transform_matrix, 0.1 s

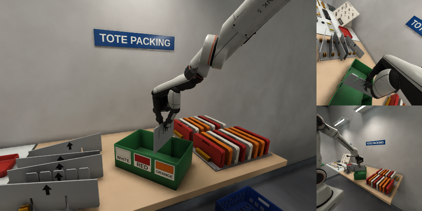R 624 3 193, 10 -2 -99, 96 25 9, 0, tips 22 56 176, 25 75 178, 9 64 89, -15 61 79, -31 60 72. Base. Camera 220 375 395, 74 -63 -24, -64 -77 2
matrix: -0.251 0.963 0.102 0.624 0.967 0.255 -0.025 0.003 -0.050 0.092 -0.994 0.193; gripper: 0.000; thumb: 0.022 0.056 0.176; index: 0.025 0.075 0.178; middle: 0.009 0.064 0.089; ring: -0.015 0.061 0.079; little: -0.031 0.060 0.072
base: 0.000 0.000 0.000

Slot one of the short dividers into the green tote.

matrix: -0.249 0.960 0.124 0.623 0.961 0.261 -0.089 0.004 -0.117 0.097 -0.988 0.197; thumb: 0.024 0.070 0.171; index: 0.026 0.060 0.172; ring: -0.015 0.062 0.079; little: -0.030 0.059 0.073
